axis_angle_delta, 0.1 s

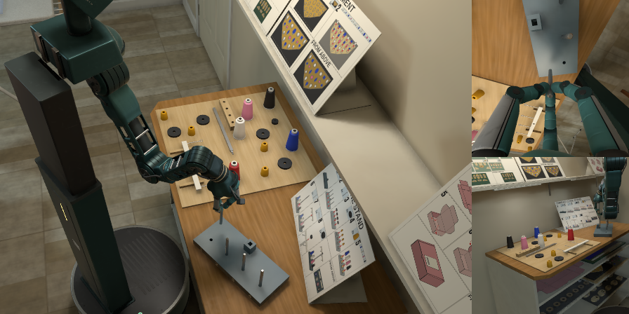R 201 -387 181, -1 1 -100, -81 58 1, 4, tips 0 -11 152, 9 5 152, -9 5 151. Base. Camera -432 -1073 1440, 48 48 -74, 74 -68 4

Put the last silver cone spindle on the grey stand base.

position: -3.7 -0.4 -0.8; rotation: -0.01 0.07 -1.00 5.8; gripper: 0.0; thumb: 0.0 1.3 -0.7; index: -1.4 -1.0 -0.9; middle: 1.3 -0.8 -0.8
base: 0.0 0.0 0.0
